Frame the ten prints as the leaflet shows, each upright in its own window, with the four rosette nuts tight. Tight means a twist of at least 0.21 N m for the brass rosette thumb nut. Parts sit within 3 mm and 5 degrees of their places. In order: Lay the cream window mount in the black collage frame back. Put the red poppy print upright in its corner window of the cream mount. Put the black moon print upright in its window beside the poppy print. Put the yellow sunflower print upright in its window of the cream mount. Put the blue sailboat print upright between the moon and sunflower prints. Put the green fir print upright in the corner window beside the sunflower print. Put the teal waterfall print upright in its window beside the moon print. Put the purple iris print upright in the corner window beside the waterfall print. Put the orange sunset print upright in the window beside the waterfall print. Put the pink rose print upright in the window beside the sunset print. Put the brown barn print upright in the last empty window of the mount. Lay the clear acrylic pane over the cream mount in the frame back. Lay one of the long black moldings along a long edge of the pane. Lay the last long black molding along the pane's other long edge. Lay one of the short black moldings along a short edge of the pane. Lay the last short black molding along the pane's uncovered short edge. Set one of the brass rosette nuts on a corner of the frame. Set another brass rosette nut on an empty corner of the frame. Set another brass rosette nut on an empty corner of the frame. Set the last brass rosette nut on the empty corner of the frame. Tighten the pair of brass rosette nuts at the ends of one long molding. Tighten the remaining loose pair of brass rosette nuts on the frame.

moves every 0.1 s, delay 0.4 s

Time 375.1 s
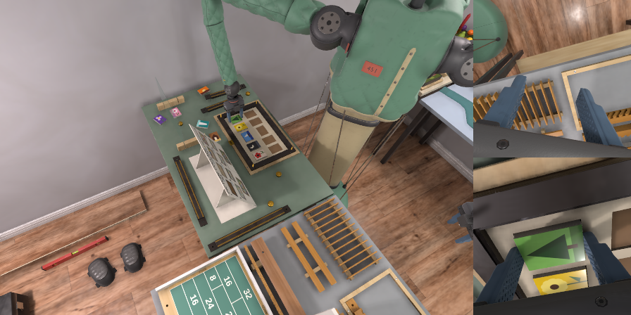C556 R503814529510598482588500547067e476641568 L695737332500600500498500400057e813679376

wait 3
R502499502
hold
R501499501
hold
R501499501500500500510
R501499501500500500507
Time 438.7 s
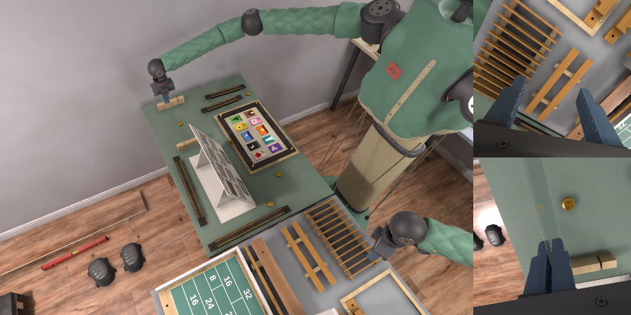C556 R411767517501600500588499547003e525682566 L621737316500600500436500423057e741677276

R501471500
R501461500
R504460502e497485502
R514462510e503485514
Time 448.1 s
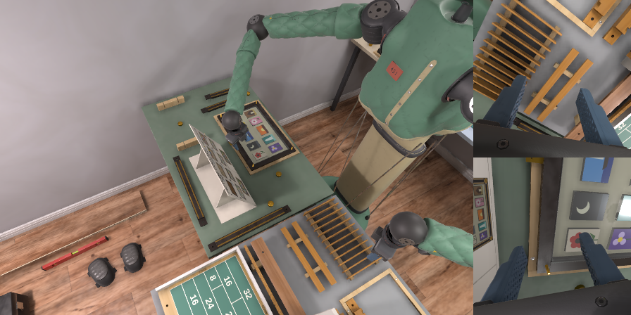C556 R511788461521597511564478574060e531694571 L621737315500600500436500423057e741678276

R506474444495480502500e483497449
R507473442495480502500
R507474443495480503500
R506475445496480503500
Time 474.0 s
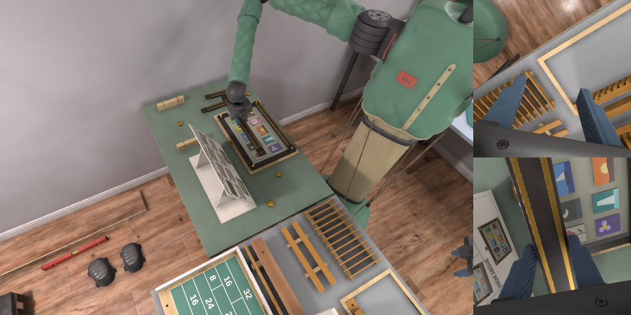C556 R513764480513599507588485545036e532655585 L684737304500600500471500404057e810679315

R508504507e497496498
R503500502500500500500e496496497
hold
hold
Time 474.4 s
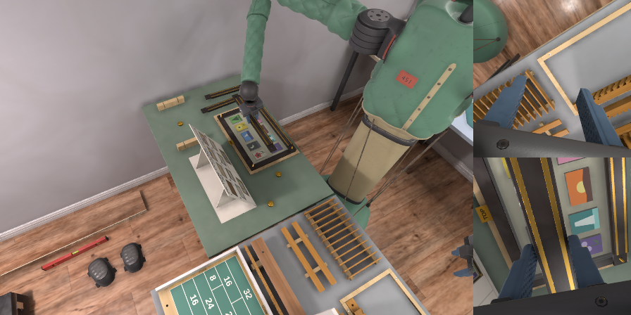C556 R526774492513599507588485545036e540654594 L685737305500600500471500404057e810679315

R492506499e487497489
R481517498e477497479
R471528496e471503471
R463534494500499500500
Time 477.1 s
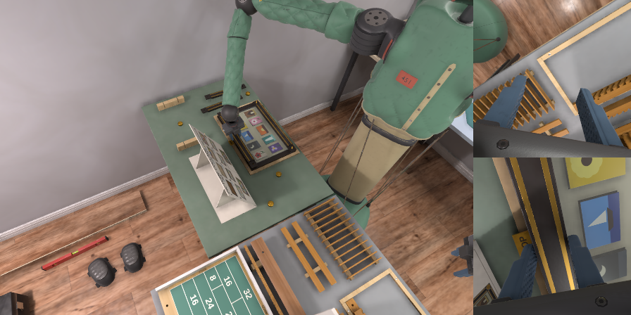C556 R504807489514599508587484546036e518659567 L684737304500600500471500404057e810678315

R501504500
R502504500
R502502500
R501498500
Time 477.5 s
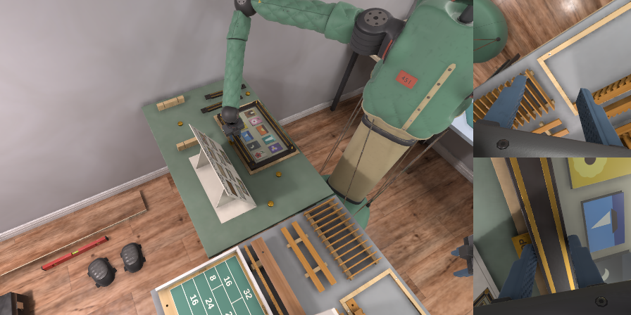C556 R504809489514599508587485546036e517659566 L684737305500600500471500404057e810678315

hold
hold
hold
hold
hold
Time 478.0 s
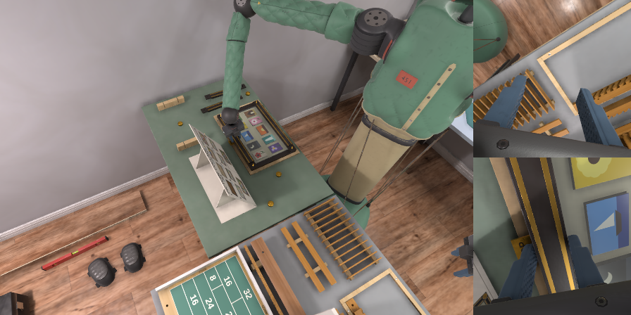C556 R504811489514599508587484546036e516660564 L684737304500600500471500404057e810678315

R502498500500500500510
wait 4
R501492501
R501483502
R498477515501506502500
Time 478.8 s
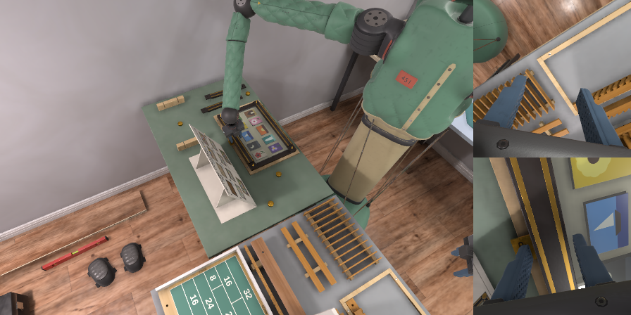C556 R504811489514599508587484546046e516660564 L684737304500600500471500404057e810678315

R495475533501515503514
R494477549502522504500
R493482555502525504500
R491484558502527504500
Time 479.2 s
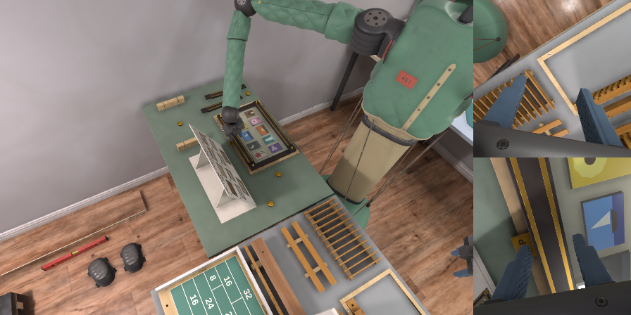C556 R504808489514599508587484546046e517659567 L684737304500600500471500404057e810678315

R491486558501527503500
R491488557501526503500
R491489557501526504500
R491490557501527504500
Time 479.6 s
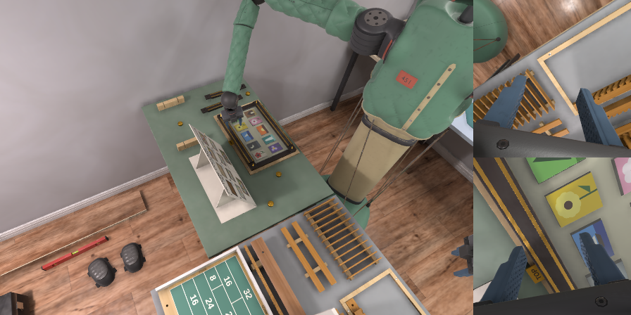C556 R501799507511599507597488519060e530653583 L684737305500600500471500404057e810678315

R492491559501527503500
R492493559501527503500
R492494558501526503500e524494516
R491496560500527503500e525496516
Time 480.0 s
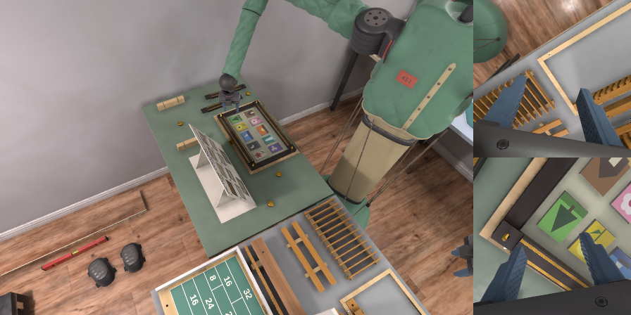C556 R496794531508600504598493480060e544646597 L684737305500600500471500404057e810679315

R491497558500527503500e521500513
R492499557500527503500
R492499555499526503500
R494499545499520502500
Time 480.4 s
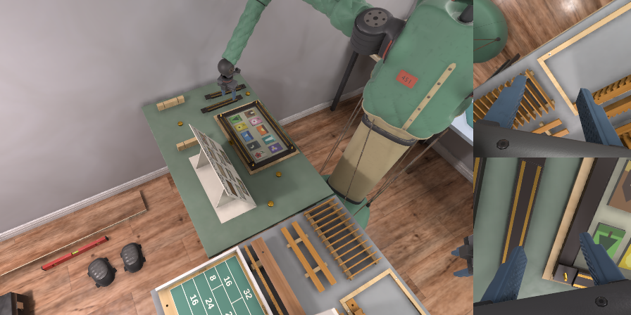C556 R492791560505600503579498439060e559642607 L684737305500600500471500404057e810679315

R495499533500515502500
R498499519500509501500
hold
hold
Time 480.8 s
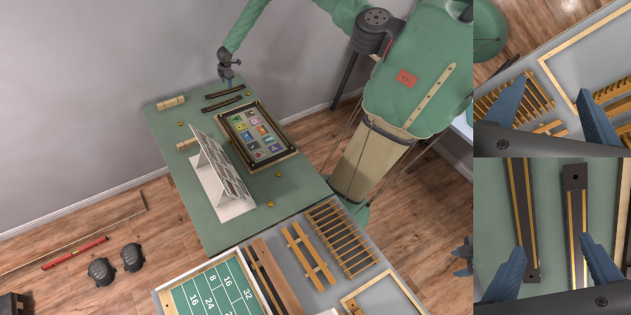C556 R488791581502600500554499416060e564641611 L684737305500600500471500404057e810679315

hold
R501510500e492506496
R501524500e484514492
R500537499e474518486
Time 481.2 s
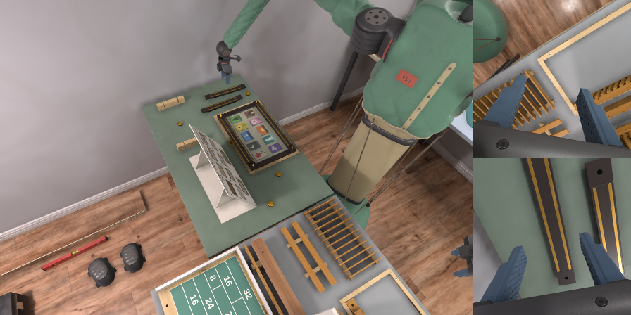C556 R486792590501600500541499409060e566642612 L684737305500600500471500404057e810679315

R500543499e463516478
R500537499e459510475
R501529500e463506474
R502519500e472504479
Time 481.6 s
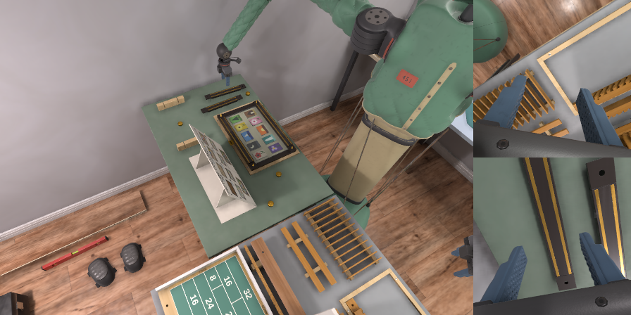C556 R487797590501600500541499409060e564644610 L684737304500600500471500404057e810679315

R503512500501500501469e479503484
R502504501e487501490
Re493500494
hold
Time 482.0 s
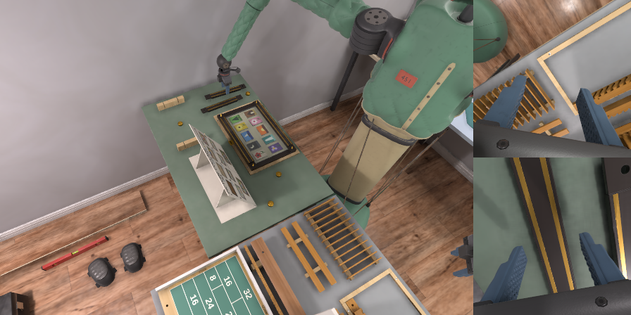C556 R486813589501600500541499409060e549649601 L684737304500600500471500404057e810679315

R501498500
hold
R501498500500500500493
R501498500500500500504
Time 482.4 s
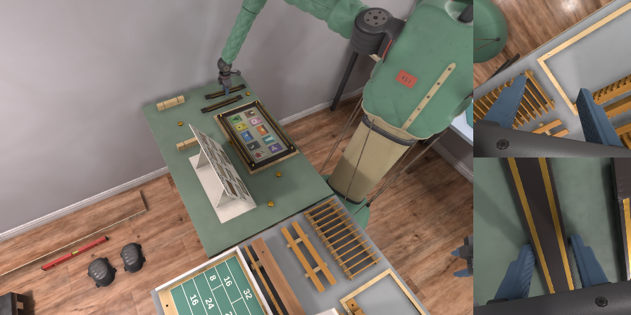C556 R486817590500600500541500409035e544650597 L684737304500600500471500404057e810678315

hold
hold
R502498500
hold
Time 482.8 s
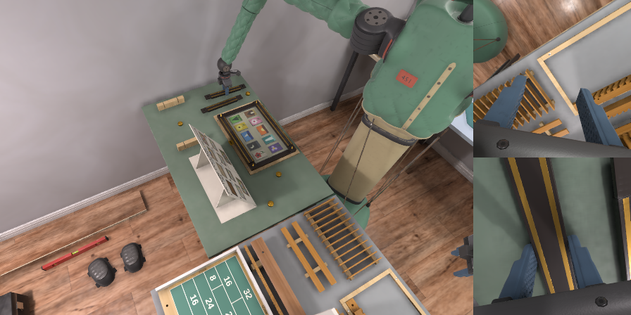C556 R486817589500600500542500409035e543650596 L684737305500600500471500404057e810679315

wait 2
R501488500e502493500
R503478497e504485503
R509470484
R516467466
R522471453500499500500
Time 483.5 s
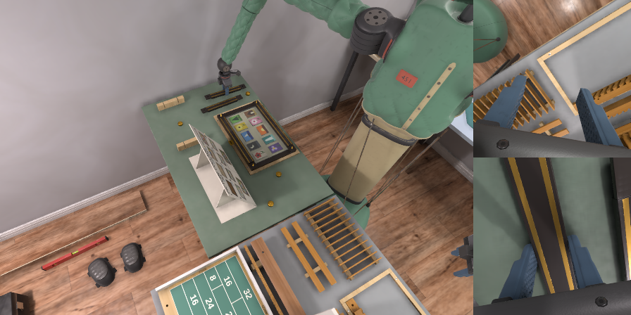C556 R486817589500600500542500409035e543650596 L684737305500600500471500404057e810679315

R526479444e504488502
R527485439499499500500e501494500
R527486438499499500500e499497499
R528487439e496501497
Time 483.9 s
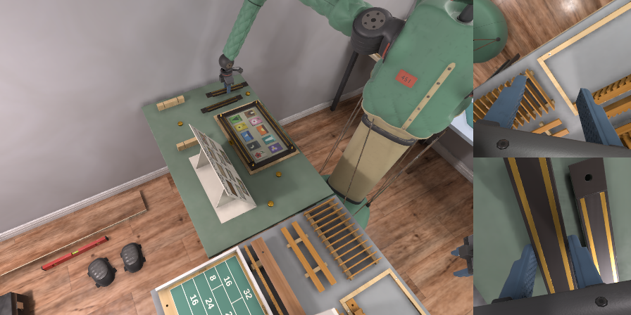C556 R490805580500600501542501409035e548641600 L684737305500600500471500404057e810678315

R528487441e496505497
R528489441499499500500e492509494
R529489439e489512492
R528491440500499500500e484513489
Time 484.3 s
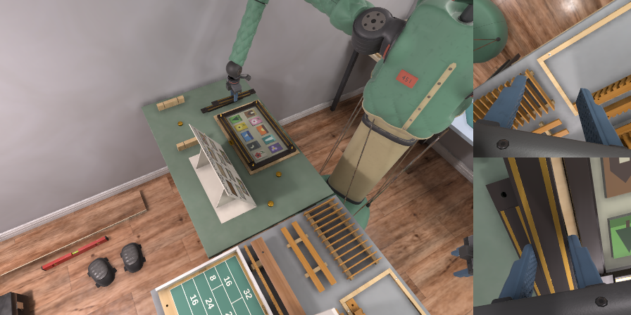C556 R501798555500600501543501410035e549636600 L684737304500600500471500404057e810679315

R528493439
R528495440500499499500
R528496439
R528497438500499500500
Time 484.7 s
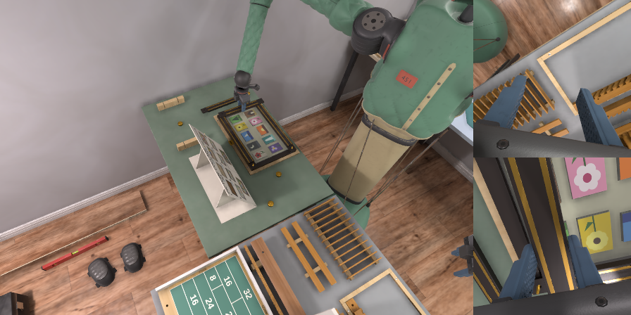C556 R513794530500600500544500410035e547638599 L684737305500600500471500404057e810679315

R528498442500498500500
R528498442
R525498448
R519499460
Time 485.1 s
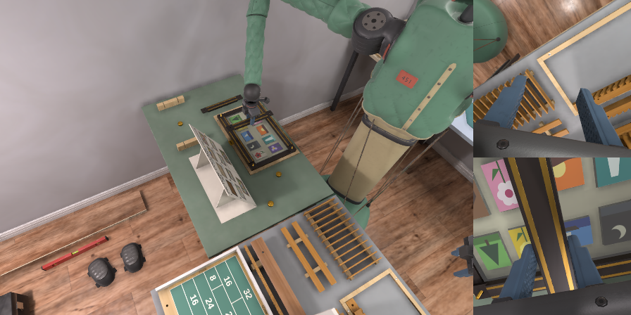C556 R524793503500600501545501411035e537646591 L684737304500600500471500404057e810679315

R513499475
R506499489
R503498497499499500500
R501499501
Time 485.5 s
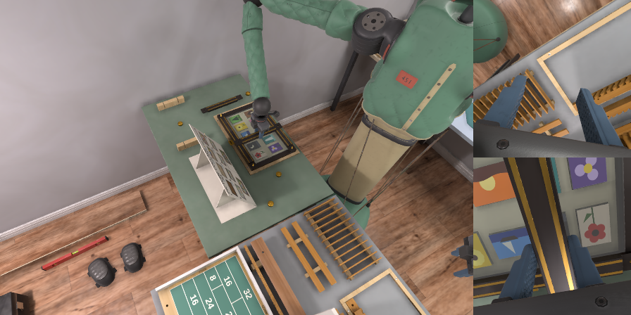C556 R536793479500600501546501411035e522657574 L684737304500600500471500404057e810679315

hold
hold
hold
hold
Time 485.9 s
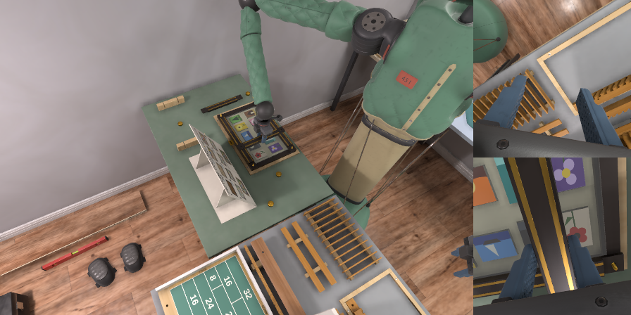C556 R537793476500600500547500412035e521658572 L684737304500600500471500404057e810678315

R500499501
hold
hold
hold
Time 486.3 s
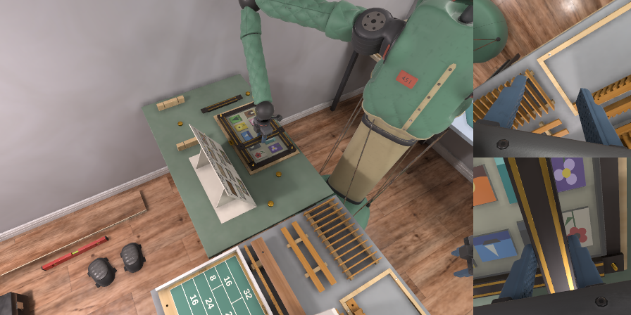C556 R537793476501600500547500412035e521658572 L684737304500600500471500404057e810679315

R510503492
R520508482
R531513471e476522460
R536517467e475528453
R531519470e479529454
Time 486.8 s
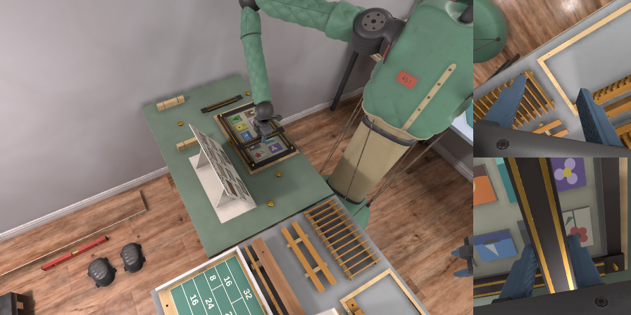C556 R537793476500600500547500412035e521658572 L684737304500600500471500404057e810678315

R525521480e485526462
R513516490
R505511498500501500500
R501505501
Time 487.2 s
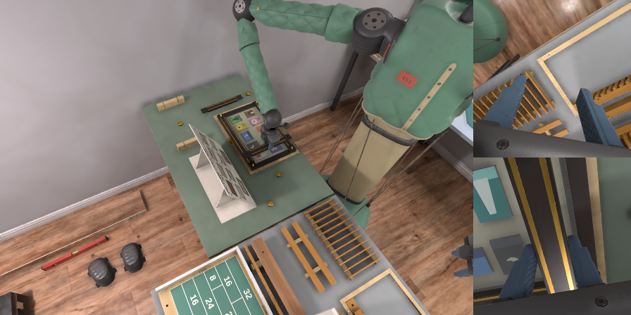C556 R548799465500600500547500412035e513667558 L684737304500600500471500404057e810679315

hold
R500499501
hold
hold
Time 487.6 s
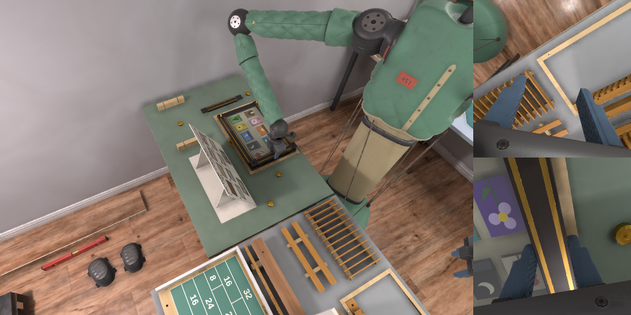C556 R554806459500600500547500412035e509674548 L684737304500600500471500404057e810678315

R500501501
R500504501
R501505501
R501504501
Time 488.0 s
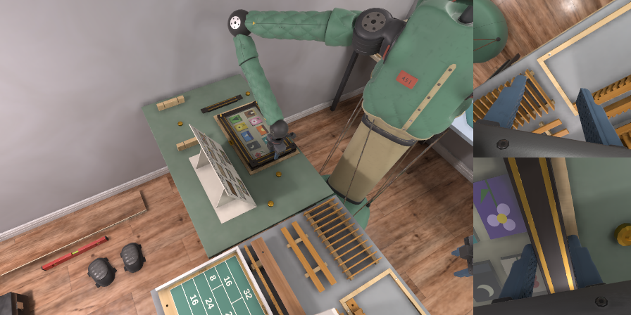C556 R554807459500600500546500411035e509675548 L685737304500600500471500404057e810678315

R501504500
R501504500
R501504500
R501504500
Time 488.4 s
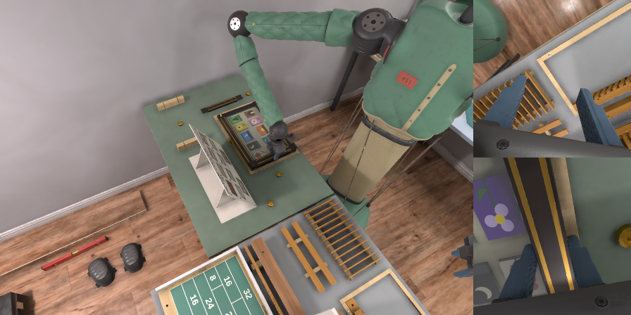C556 R554808459500600501547500412035e509675547 L685737304500600500471500404057e810678315

R501504500
R501499501
hold
hold
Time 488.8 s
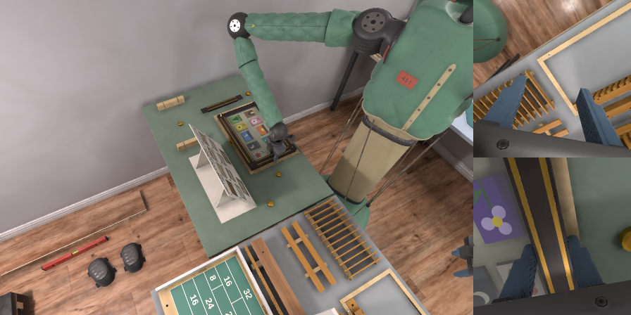C556 R554811459500600501547500412035e509677546 L684737304500600500471500404057e810678315

R501499500
hold
hold
R501499500500500500511
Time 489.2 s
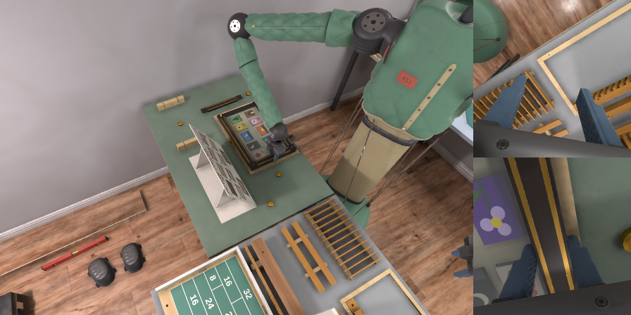C556 R554811459500600501547500411035e509677546 L684737304500600500471500404057e810678315

hold
hold
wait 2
R499490503
R498479507499500500460
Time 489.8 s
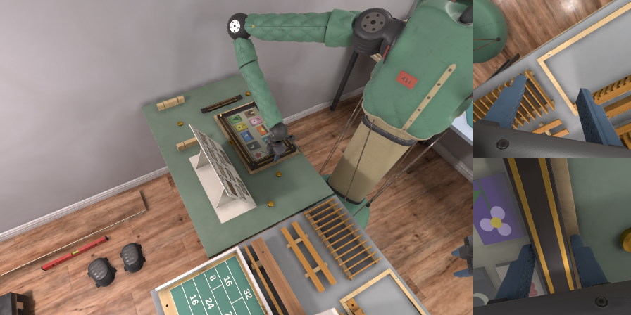C556 R554811459500600501547501411046e509677546 L684737304500600500471500404057e810678315

R491480520499500500460
R482490537500500500460
R479499541500500500460
R483503533500500500479
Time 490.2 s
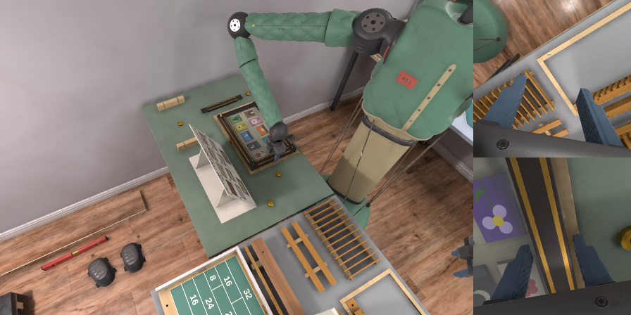C556 R554809460500600501547500412046e509676547 L684737304500600500471500404057e810678315

R490507519
R495512508
R499513501
R501510500
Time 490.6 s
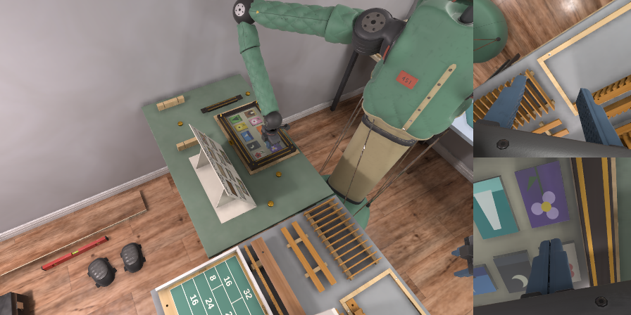C556 R547805473500600500547500412000e515668561 L685737305500600500471500404057e810678315

R501505501
hold
hold
hold
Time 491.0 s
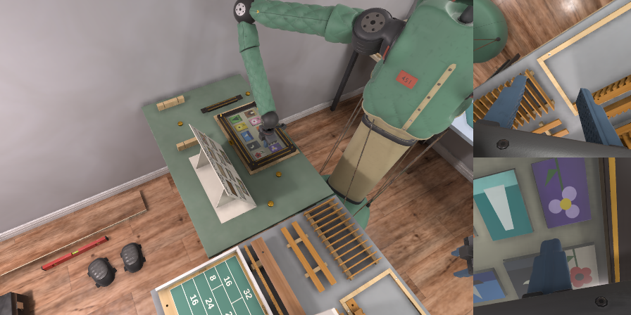C556 R545810476501600500547500412000e515667562 L684737304500600500471500404057e810679315

hold
R500500500
R500502500
R501502500
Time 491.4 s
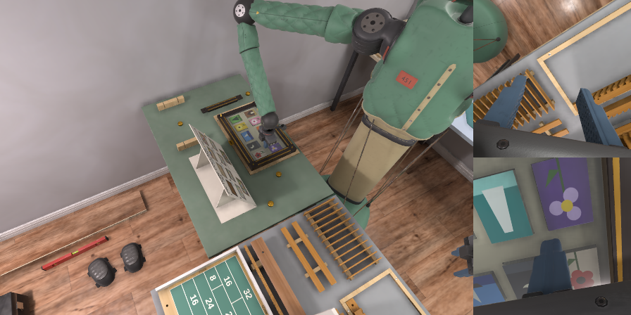C556 R545811477500600500547500412000e515668562 L684737305500600500471500404057e810678315

R501502501
R501502501
hold
hold
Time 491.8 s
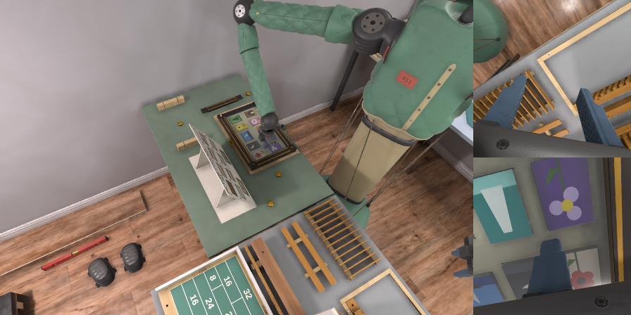C556 R545812476500600500547500412000e515669561 L684737304500600500471500404057e810679315

hold
hold
R501503502
R500502502
R500502503
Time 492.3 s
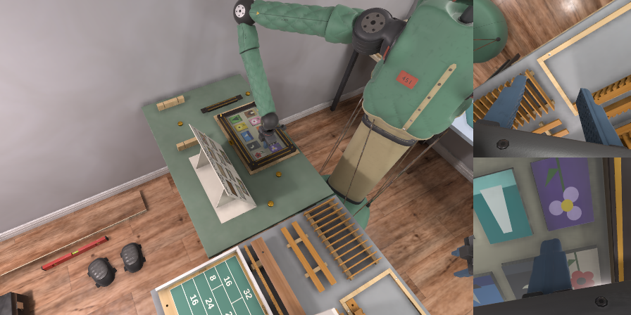C556 R545812476500600500547500412000e515669561 L685737304500600500471500404057e810679315

hold
R499502504
hold
R499503504
R499503504
R498503505
hold
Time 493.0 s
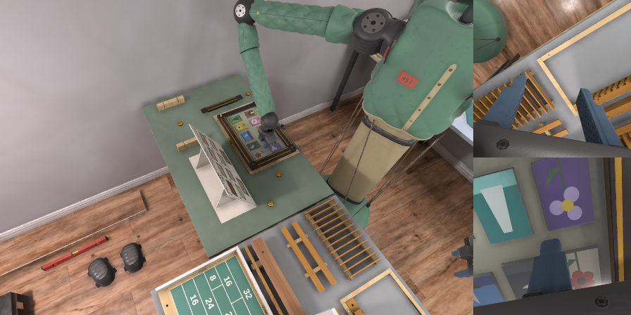C556 R545812477500600500547500412000e515668561 L685737304500600500471500404057e810679315

R500500502
hold
hold
R501491501
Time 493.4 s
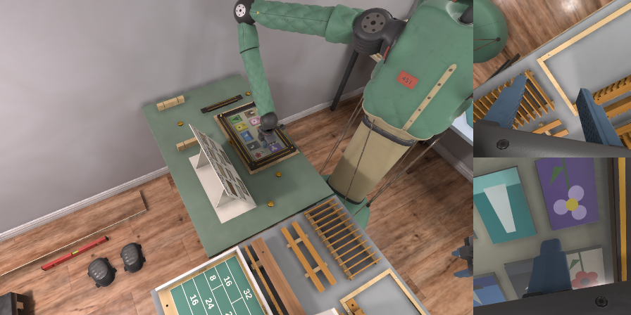C556 R544813477500600500547500412000e515668562 L685737304500600500471500404057e810679315

R499482504
R491473515
R481470527500500501540
R472473540500500500540
R468481546500499500540
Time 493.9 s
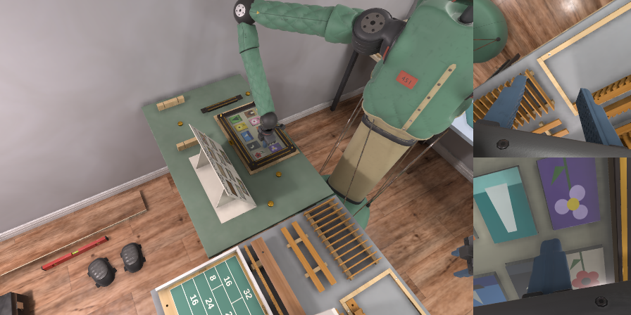C556 R544811478500600500547500412000e516668562 L684737304500600500471500404057e810679315

R465485549500499500540
R464487549500500500526
R464488549e527480527
R465489549
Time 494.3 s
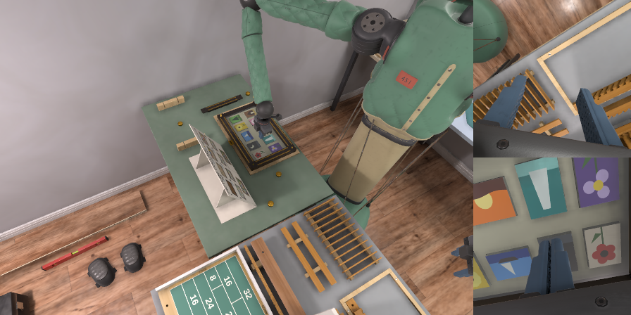C556 R537800488500600500547500412012e524656576 L684737304500600500471500404057e810678315

R465490550
R465492551
R463493551e515488511
R465495550500499501500e512491509
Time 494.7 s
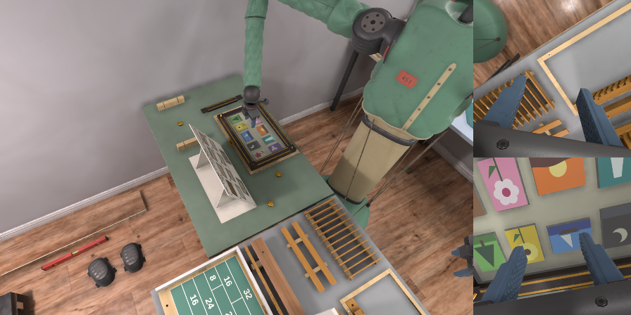C556 R519794511500600500547500412060e539643593 L684737304500600500471500404057e810679315

R465497550e508493506
R464498551e503496502
R465500549e503501502
R467499546
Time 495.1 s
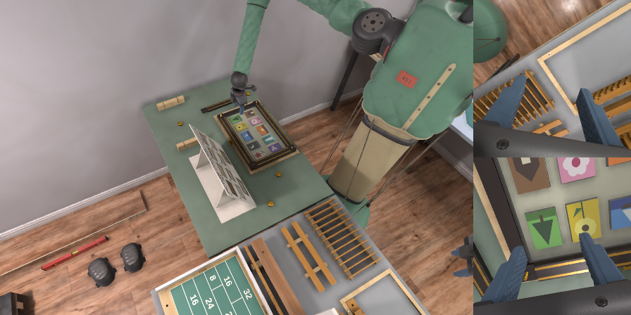C556 R505792530501600500547500412060e545638597 L684737305500600500471500404057e810679315

R474499537
R483498525
R492499513
hold
